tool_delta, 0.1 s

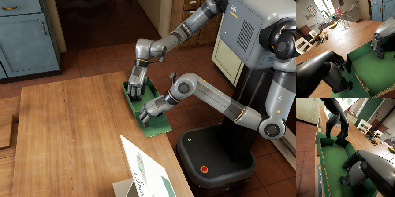R -12 781 827, 8 100 -5, -44 -1 -90, 22, tips 17 27 123, 25 67 125, 6 66 124, -14 67 121. L 37 763 677, -7 98 17, 93 1 36, 43, tips 17 -17 123, 26 -76 124, 6 -76 124, -15 -77 121. Base. Camera 799, 2 70 72, 100 -3 0

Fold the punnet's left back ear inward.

R495497519504502501511t499499500i500500500m500521506r500500500 L505498503499500500499t500500500i500501500m500499500r500499500 B500500500
